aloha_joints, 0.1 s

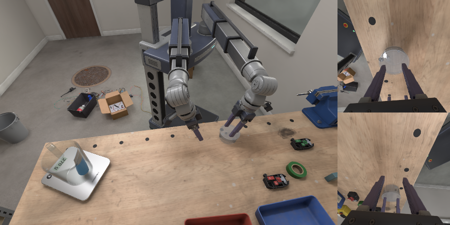R joints 56 58 58 22 -94 -100, 402 -535 952, 27 27 -92, -71 71 0, 50. L joints -49 171 175 14 -89 -86, 500 -434 942, -18 -17 -97, 71 -71 0, 44. Torso joints 684. Camera 560 -920 1519, -43 52 -74, 79 61 -3
[-0.852, 0.171, 0.175, 0.250, -1.556, -1.506, 0.55, 0.979, 0.058, 0.058, 0.386, -1.643, -1.754, 0.63, 0.684]

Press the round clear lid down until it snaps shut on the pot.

[-0.868, 0.171, 0.176, 0.197, -1.553, -1.490, 0.55, 0.979, 0.058, 0.058, 0.385, -1.643, -1.753, 0.63, 0.684]
